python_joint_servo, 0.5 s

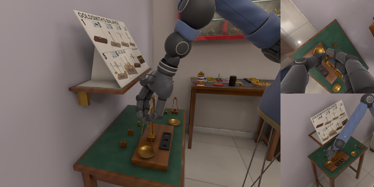R joints 128 3 -116 114 -66 4 -112, 688 119 203, 40 -7 -92, 58 -75 31, 2, tips 0 -14 177, 15 6 176, -15 14 179. Torso joints 607. Base. Camera 616 604 462, 17 -93 -33, -99 -16 -4
arm.servo_j([2.229, 0.047, -2.019, 1.993, -1.144, 0.076, -1.958])
arm.gripper.move(0.002)
arm.move_thumb(0.000, -0.014, 0.177)
arm.move_index(0.015, 0.006, 0.176)
arm.move_middle(-0.015, 0.014, 0.179)
torso.move(0.607)
base.move(0.000, 0.000, 0.000)

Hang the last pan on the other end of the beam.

arm.gripper.move(0.030)
arm.move_thumb(0.000, -0.027, 0.176)
arm.move_index(0.015, 0.025, 0.178)
arm.move_middle(-0.015, 0.026, 0.178)
